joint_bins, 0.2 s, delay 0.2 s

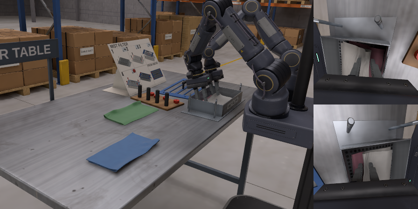R joints -10 47 9 101 -22 59 -53, 386 -77 39, -33 0 -94, -94 0 33, 17. L joints -11 46 5 102 -19 58 -57, 385 93 40, -33 0 -94, 94 0 -33, 26. Torso joints 541. Base. Camera -160 1386 491, 50 -80 -33, -84 -54 5

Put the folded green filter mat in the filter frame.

122 123 124 138 120 114 137 61 124 122 125 137 121 113 134 61 128 128 128 128
